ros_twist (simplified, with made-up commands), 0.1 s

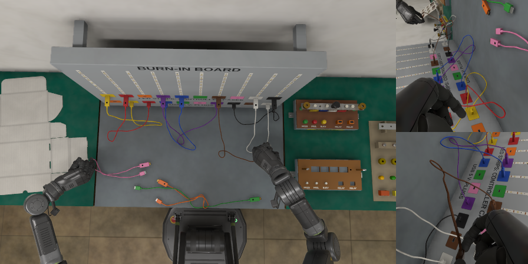R 465 -207 197, 60 -38 -70, 37 91 -18, 4, tips 18 33 106, 19 59 108, 6 45 63, -10 43 56, -22 42 51. L 411 482 163, 81 0 -59, 0 100 -1, 17, tips 15 -24 124, 15 -69 125, 6 -43 74, -10 -40 66, -21 -39 60. Base. Camera 384 61 1275, 13 -1 -99, 1 -100 1

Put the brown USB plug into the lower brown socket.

right_twist: {linear: {x: 0.071, y: 0.034, z: -0.030}, angular: {x: 0.17, y: -0.35, z: 0.60}}
right_gripper: {position: 0.001}
right_thumb: {thumb_x: 0.000, thumb_y: 0.000, thumb_z: 0.000}
right_index: {index_x: 0.000, index_y: 0.000, index_z: 0.000}
right_middle: {middle_x: 0.000, middle_y: 0.000, middle_z: 0.000}
right_ring: {ring_x: 0.000, ring_y: 0.000, ring_z: 0.000}
right_little: {little_x: 0.000, little_y: 0.000, little_z: 0.000}
left_twist: {linear: {x: 0.000, y: 0.000, z: 0.000}, angular: {x: 0.00, y: 0.00, z: 0.00}}
left_gripper: {position: 0.016}
left_thumb: {thumb_x: 0.000, thumb_y: 0.000, thumb_z: 0.000}
left_index: {index_x: 0.000, index_y: 0.000, index_z: 0.000}
left_middle: {middle_x: 0.000, middle_y: 0.000, middle_z: 0.000}
left_ring: {ring_x: 0.000, ring_y: 0.000, ring_z: 0.000}
left_little: {little_x: 0.000, little_y: 0.000, little_z: 0.000}
cmd_vel: {linear: {x: 0.000, y: 0.000}, angular: {z: 0.00}}
